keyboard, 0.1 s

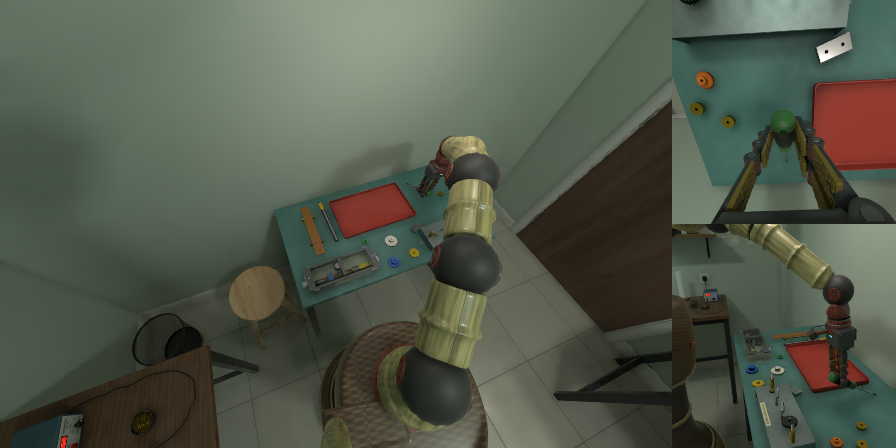R 421 902 783, -3 99 9, -94 0 -34, 31. Base. Camera 1746, 0 83 55, 100 0 0

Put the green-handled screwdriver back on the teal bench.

> d2 f14 s4 k1 x31
